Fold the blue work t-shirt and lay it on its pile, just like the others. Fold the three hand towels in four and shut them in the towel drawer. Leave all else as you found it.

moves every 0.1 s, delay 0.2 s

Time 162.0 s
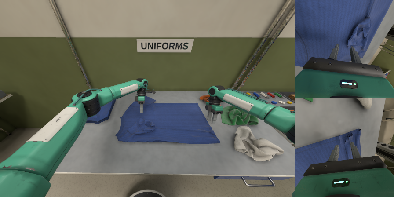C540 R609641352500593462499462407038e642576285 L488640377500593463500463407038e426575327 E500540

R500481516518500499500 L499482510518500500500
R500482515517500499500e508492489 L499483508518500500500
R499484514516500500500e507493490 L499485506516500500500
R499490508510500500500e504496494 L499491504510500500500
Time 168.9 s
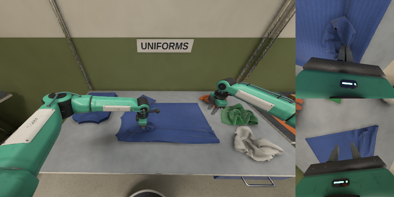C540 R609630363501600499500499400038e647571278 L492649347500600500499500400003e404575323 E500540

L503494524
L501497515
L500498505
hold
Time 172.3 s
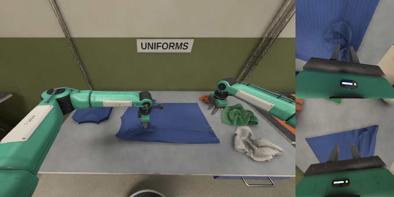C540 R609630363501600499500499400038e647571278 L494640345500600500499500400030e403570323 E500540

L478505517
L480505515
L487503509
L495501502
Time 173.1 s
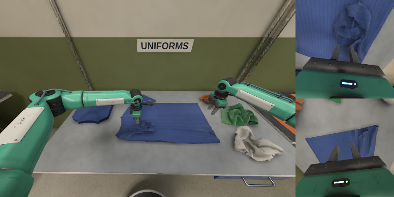C540 R609629363501600499500499400038e647571278 L483643355500600500499500400030e397571321 E500540

L503499495500518500500
L503499495500518500497
L503500495500518499500
L503500495500518499500
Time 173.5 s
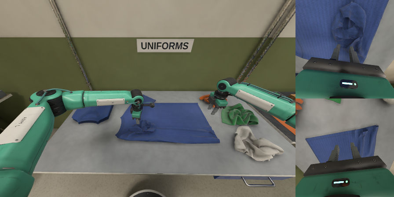C540 R609629363501600499500499400038e647571278 L484643353500600500479500402030e398570321 E500540

L502500495500518500500
L502500495500518500500
L502500495500517500500
L501500496500517500500
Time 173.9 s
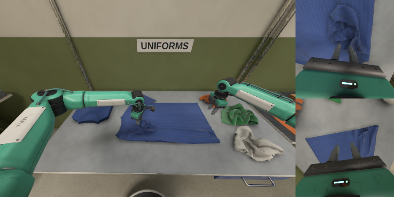C540 R609629363501600499500499400038e648571278 L486643352500600500453500412027e399570322 E500540

L501500497500517500500
L501501496500518500497
L502501496500518500497
L501501497500517500500
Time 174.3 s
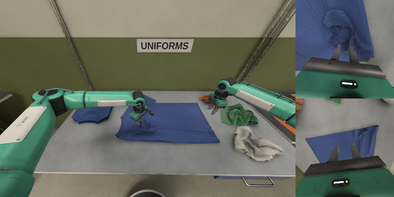C540 R609629363501600499500499400038e647571278 L487643350500600500432500427027e400570322 E500540

L501501497500517500500
L501501496500518499500
L501502496500518499500
L500502497500517500500
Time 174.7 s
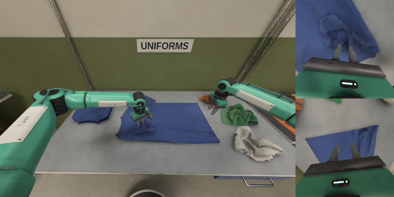C540 R609629363501600499500499400038e647571278 L487644349500600500415500447024e400570322 E500540

L500502497500517500500
L500502497500518500500
L500503497500518500500
L500503497500517500500e502497501
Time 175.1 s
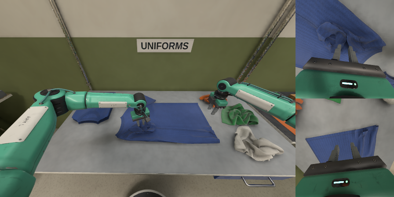C540 R609629363501600499500499400038e647571278 L488645348500600500404500472024e401570322 E500540

L500504498500516500500
L499507498500513500500
L499517498500507500500
L499523498
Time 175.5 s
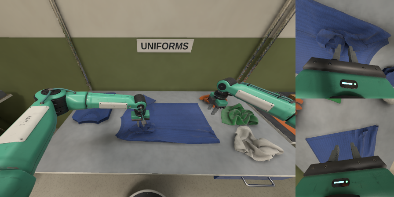C540 R609630363501600499500499400038e647571278 L488648348500600500400500496024e401571322 E500540

L499517498
L499506499500500500497
hold
hold
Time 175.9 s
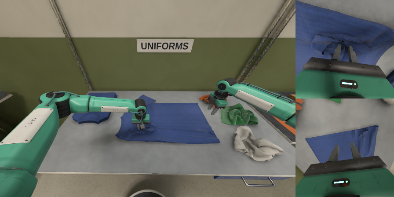C540 R609630363501600499500499400038e647571278 L488655347500600500400500500024e402574322 E500540

hold
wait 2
L499499499500500499492
hold
L499499499
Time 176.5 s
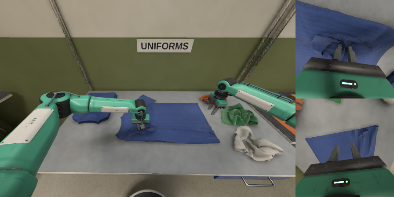C540 R609630363501600499500499400038e647571278 L488655347500600500400500500016e402574322 E500540

hold
L499499499501500500495
hold
L499499499500500500500
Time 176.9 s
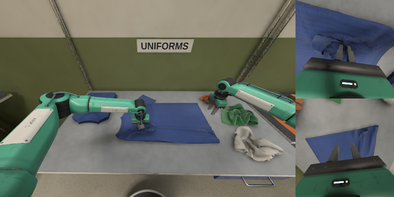C540 R609630363501600499500499400038e647571278 L488655347501600500400501500007e402574322 E500540

L499499499500500500495
hold
hold
hold
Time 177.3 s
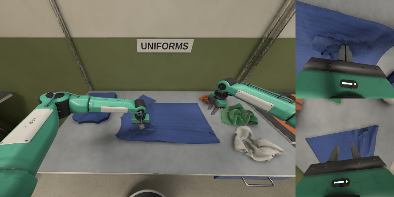C540 R609630363501600499500499400038e647571278 L488655347500600500400500500003e402574322 E500540

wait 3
L499489499
L498479498
L498474497
L498475495
L497475494
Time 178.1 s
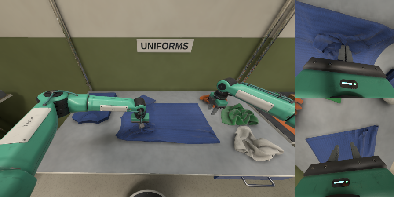C540 R609630363501600499500499400038e647571278 L488650347500600500400500500003e400571322 E500540

L497476493
L497476492
L498476490
L497476488
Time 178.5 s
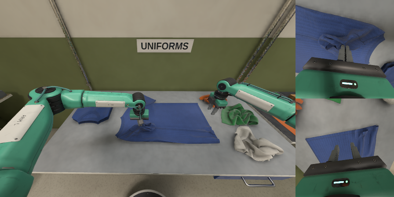C540 R609630363501600499500499400038e647571278 L487639345500600500400500500003e398565321 E500540

L497478488
L498486492
hold
hold
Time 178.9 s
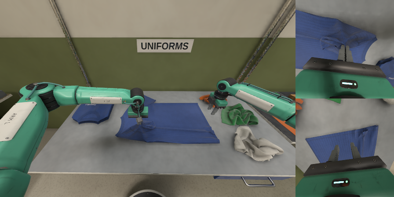C540 R609630363501600499500499400038e647571278 L486630340501600501400501501003e396561321 E500540

hold
hold
hold
hold
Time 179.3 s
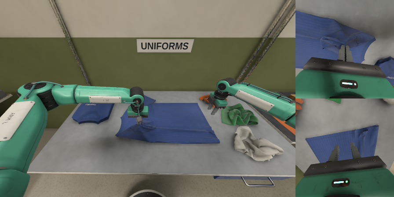C540 R609630363501600499500499400038e647571278 L486630340500600500400500501003e396561321 E500540

L498494489
L498489479
L498487474500500500500
L498489474
L498492474e499492499
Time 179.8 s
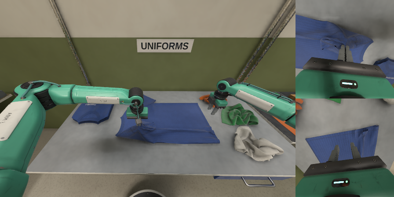C540 R609630363501600499500499400038e648571278 L486626333500600500400500501003e394559320 E500540

L498495474e499494499
L498496473
L498497473
L499496473
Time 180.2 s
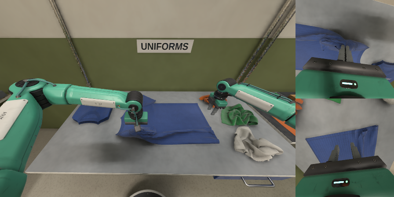C540 R609630363501600499500499400038e647571278 L485624322500600500400500501003e393557319 E500540

R499499499 L499498474
L499499483
hold
hold
